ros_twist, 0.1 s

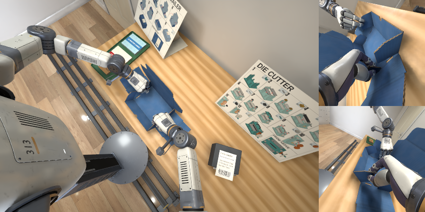R 383 -88 69, -17 29 -94, 12 95 27, 0, tips 15 40 123, 24 51 126, 6 52 125, -10 43 56, -22 42 51. L 466 123 33, 36 -2 -93, 4 100 -1, 0, tips 13 -39 123, 23 -50 125, 6 -50 122, -10 -43 56, -22 -42 51. Base. Camera 345 -238 798, 15 28 -95, 77 -64 -7

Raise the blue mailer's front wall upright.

right_twist: {linear: {x: 0.070, y: 0.003, z: -0.027}, angular: {x: 0.03, y: -0.30, z: 0.25}}
right_gripper: {position: 0.000}
right_thumb: {thumb_x: 0.000, thumb_y: 0.000, thumb_z: 0.000}
right_index: {index_x: 0.000, index_y: 0.000, index_z: 0.000}
right_middle: {middle_x: 0.000, middle_y: 0.000, middle_z: 0.000}
right_ring: {ring_x: 0.000, ring_y: 0.000, ring_z: 0.000}
right_little: {little_x: 0.000, little_y: 0.000, little_z: 0.000}
left_twist: {linear: {x: 0.000, y: 0.000, z: 0.000}, angular: {x: 0.00, y: 0.00, z: 0.00}}
left_gripper: {position: 0.001}
left_thumb: {thumb_x: 0.000, thumb_y: 0.000, thumb_z: 0.000}
left_index: {index_x: 0.000, index_y: 0.000, index_z: 0.000}
left_middle: {middle_x: 0.000, middle_y: 0.000, middle_z: 0.000}
left_ring: {ring_x: 0.000, ring_y: 0.000, ring_z: 0.000}
left_little: {little_x: 0.000, little_y: 0.000, little_z: 0.000}
cmd_vel: {linear: {x: 0.000, y: 0.000}, angular: {z: 0.00}}
